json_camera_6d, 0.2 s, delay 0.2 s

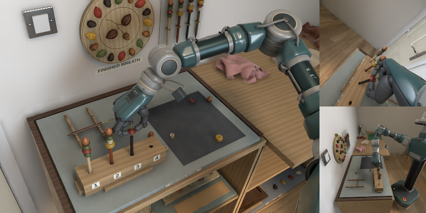R -80 73 854, -5 74 67, -85 31 -42, 9, tips 18 30 106, 18 63 108, 7 45 64, -10 42 57, -22 41 52. Base. Camera 785, 5 -74 -67
{"arm": {"position": [-0.080, 0.073, 0.854], "rotation": [0.519, 0.592, -0.617, -0.853, 0.314, -0.416], "gripper": 0.009, "thumb": [0.018, 0.030, 0.106], "index": [0.018, 0.063, 0.108], "middle": [0.007, 0.045, 0.064], "ring": [-0.010, 0.042, 0.057], "little": [-0.022, 0.041, 0.052]}, "base": [0.000, 0.000, 0.000]}

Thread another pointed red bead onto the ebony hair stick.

{"arm": {"position": [-0.081, 0.085, 0.862], "rotation": [0.518, 0.592, -0.617, -0.853, 0.312, -0.418], "gripper": 0.011, "thumb": [0.018, 0.028, 0.106], "index": [0.018, 0.064, 0.108], "middle": [0.007, 0.044, 0.064], "ring": [-0.010, 0.042, 0.057], "little": [-0.021, 0.041, 0.053]}, "base": [0.000, 0.000, 0.000]}
